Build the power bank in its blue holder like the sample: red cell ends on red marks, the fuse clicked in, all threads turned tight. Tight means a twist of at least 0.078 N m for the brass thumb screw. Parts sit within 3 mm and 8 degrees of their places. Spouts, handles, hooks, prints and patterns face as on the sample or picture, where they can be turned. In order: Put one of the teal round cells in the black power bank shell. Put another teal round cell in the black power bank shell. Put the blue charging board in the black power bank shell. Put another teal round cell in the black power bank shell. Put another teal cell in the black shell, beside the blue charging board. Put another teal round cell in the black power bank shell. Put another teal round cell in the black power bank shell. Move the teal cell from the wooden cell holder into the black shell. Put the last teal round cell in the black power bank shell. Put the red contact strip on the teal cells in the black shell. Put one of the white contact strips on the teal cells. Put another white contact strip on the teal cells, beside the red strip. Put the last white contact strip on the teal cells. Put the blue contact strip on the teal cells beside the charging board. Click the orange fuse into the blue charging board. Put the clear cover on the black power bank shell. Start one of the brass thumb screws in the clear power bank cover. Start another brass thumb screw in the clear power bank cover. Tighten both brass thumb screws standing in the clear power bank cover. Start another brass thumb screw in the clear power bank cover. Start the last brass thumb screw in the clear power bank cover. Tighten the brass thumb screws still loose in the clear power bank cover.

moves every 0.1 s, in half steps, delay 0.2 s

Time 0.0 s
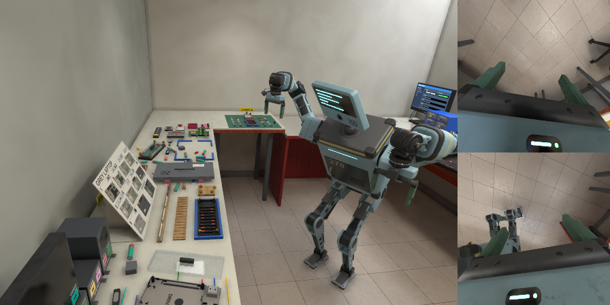C522 R571607659500600500436500577110e617576716 L650628466500600500565500424110e720587495

hold
R500496500 L500496500
R501486502e488498507 L501486502e500482504
R501474502e482492512 L501472502e502466508
R501464502498500501500e482478509 L501458502e500456509
R501454502e487470505 L500452500e499452510
R500444500e489464501 L500444500498500501500e495450512
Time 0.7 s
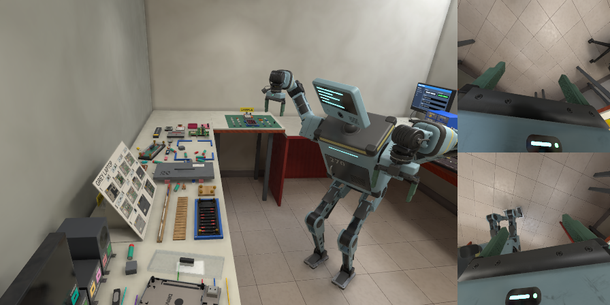C522 R572600659499600499436500577110e614573717 L650620466500600500564500424110e720581496

R500452500e491464500 L500452500e496456509
R500458500e494464501 L500458500e497458506
R500460500e496464502 L500462500e497460506
R500462500e496466502 L500462500e498460505
R500462500e496466502 L500462500e498460505
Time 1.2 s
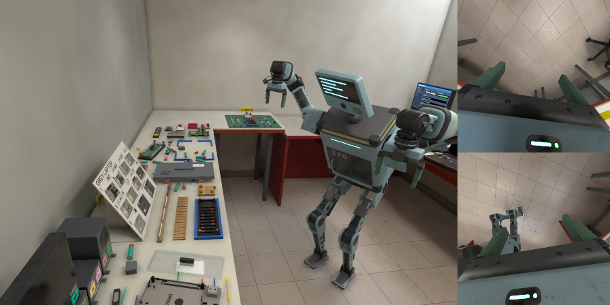C522 R572587659499600499436500577110e612563718 L650608466499600499564500423110e719568499

R500460500e496464502 L500460500e497460506
R500460500e496462502 L500458500e497460506
R500462500e496462502 L500460500e497460504
R500456500e496460502 L500458500e496458505
R500456500e496460502 L499458498e497458506
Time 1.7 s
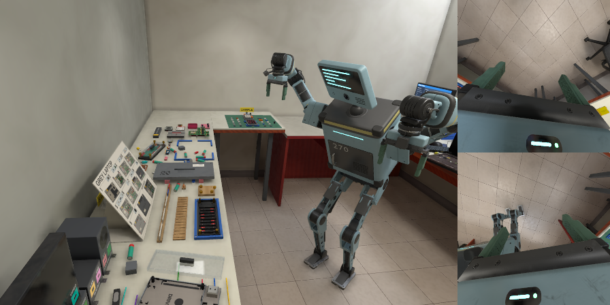C522 R572576659500600499436500577110e611553718 L650597466499600499564500424110e719557500

R500460500e496460502 L500460500e497458506
R499464498e496462502 L500462500e497460504
R499470498e493464504 L499472498e497464504
R499482498e491476505 L499486498502500499500e498474501
R496496497e492490502 L497498499
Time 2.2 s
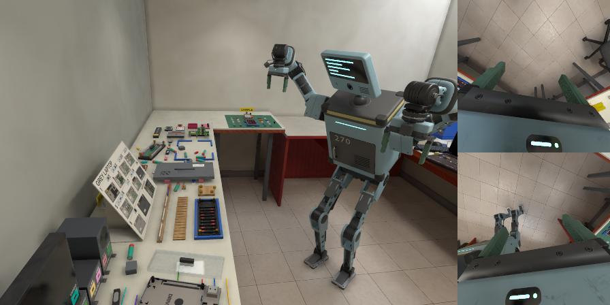C522 R572566659500600499436500577110e610543718 L650587466499600499564500424110e718546502

R497502499502500499500e495500498
L500500500
hold
hold
hold
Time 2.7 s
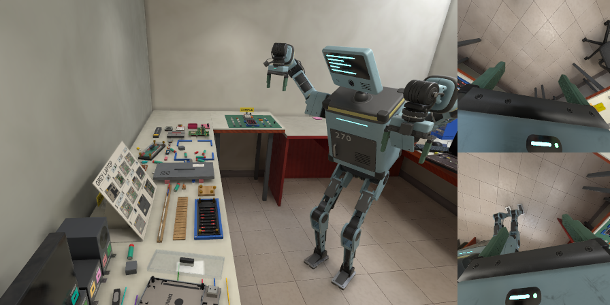C522 R571566659500600500436500577110e608541719 L650587466500600500564500424110e717545502

B504500499
B512500496
B520500493
B527501491
B534501489
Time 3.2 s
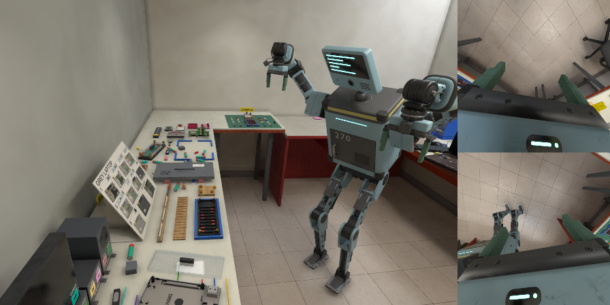C522 R568566657500600500437500578110e606541717 L643587463500600500563500423110e713545498

B540501487
B546501485
B552500484
B557500482
B562500480
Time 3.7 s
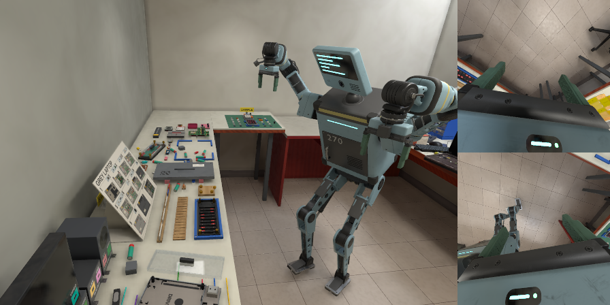C522 R551566648500600500441500581110e593541706 L615587450500600500559500419110e688545483

B565501479
B568501478
B569500477
B570500477
B571500477
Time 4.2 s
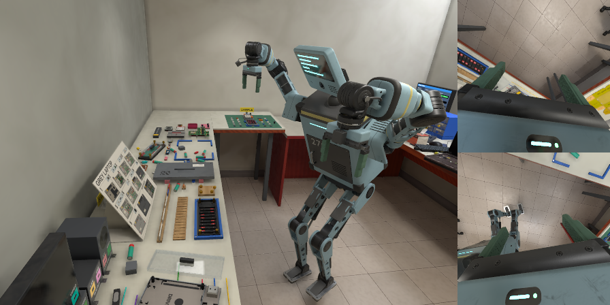C522 R527566637500600500447500585110e572541692 L577587435500600500553500415110e649545461

B571501477
B569501478
B566500479
B564500479
B560500480
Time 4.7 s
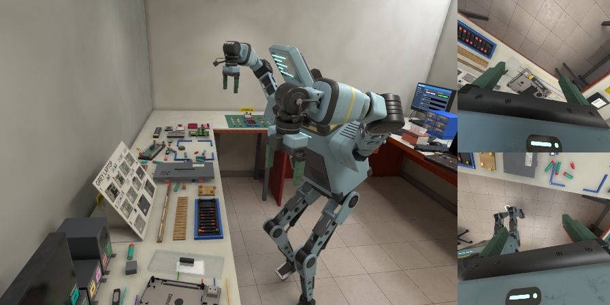C522 R499566627500600500455500589110e549541678 L531588422500600500545500411110e605545442

B556501482
B551501484
B545501485
B539500487
B532500490
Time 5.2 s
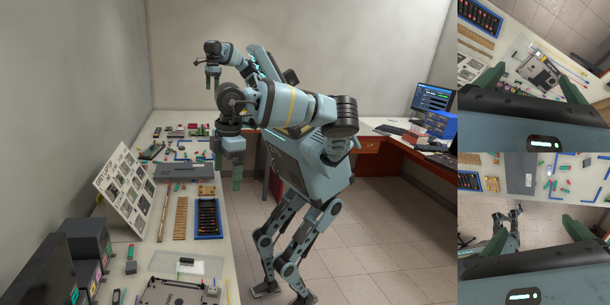C522 R475566622500600500462500592110e530541669 L492587414500600500539500408110e570545429

B525501492
B517501494
B509500497
hold
hold
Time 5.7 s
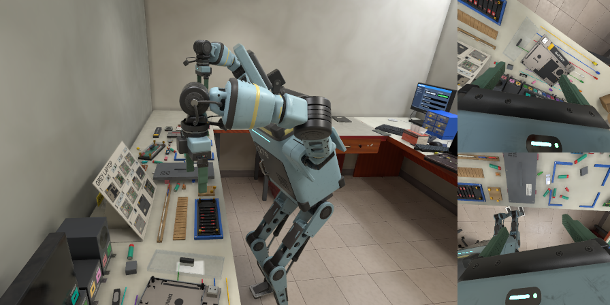C522 R467566620500600500464500593110e522541665 L479588412500600500537500407110e555545425

hold
hold
hold
hold
hold
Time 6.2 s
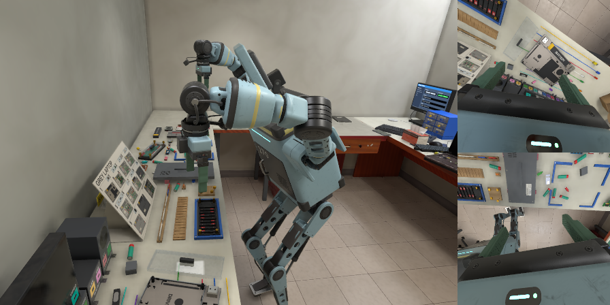C522 R467566620500600500464500593110e522541665 L480587413500600500537500407110e555545425

hold
hold
L502502495
L506502490499502503500
L509504484496504505500
L515506476494504506500e526494493
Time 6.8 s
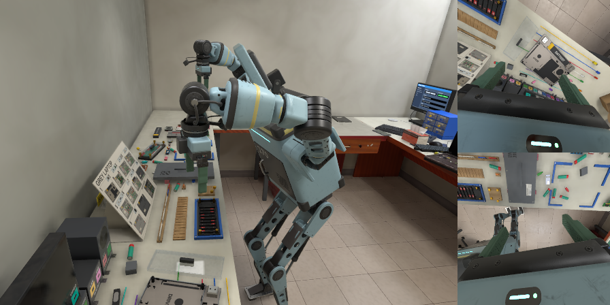C522 R467566620500600500464500593110e522541665 L480587412499600500536500407110e556545424

L517508473495506507500e530494493
L521510471496508509500e535496490
L525516466496508509500e541500487
L528516462494510510500e547500486
L531522461494512510500e553504485
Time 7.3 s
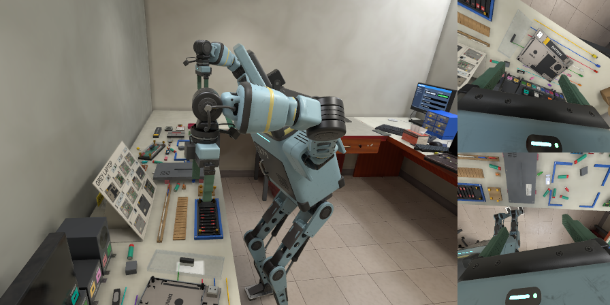C522 R467566620500600500464500593110e522541665 L485590404492600495530498405110e565544422

L535530463493514513500e559508484
L534536466494516514500e563514482
L534542470495520516500e566518483
L531548474494524519500e569524481
L524552478494526523500e569534481
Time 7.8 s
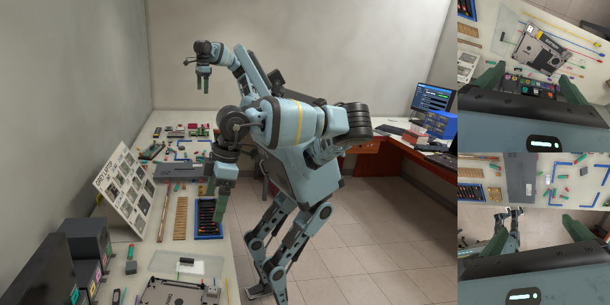C522 R467566620500600500464500593110e522541665 L494599394478597492516496401110e581547417

L512548480490528528500e567542480
L498544483487530534500e562550480
L483534486484532538500e554554482
L474526489481532540500e547562482
L466516496476530545500e543564483
